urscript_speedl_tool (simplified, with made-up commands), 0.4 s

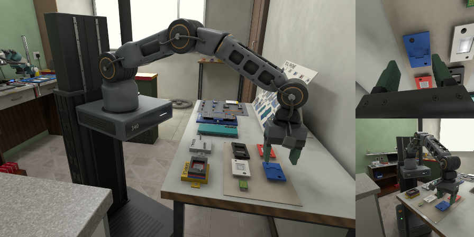R 298 324 530, 0 100 -1, -98 0 19, 62. Base. Camera 386, 0 37 93, 100 -1 0

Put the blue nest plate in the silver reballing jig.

speedl(in_tool([0.012, 0.021, 0.053, -0.01, -0.01, 0.00]), a=5)
rq_move(87)
set_base([0.000, 0.000, 0.000])
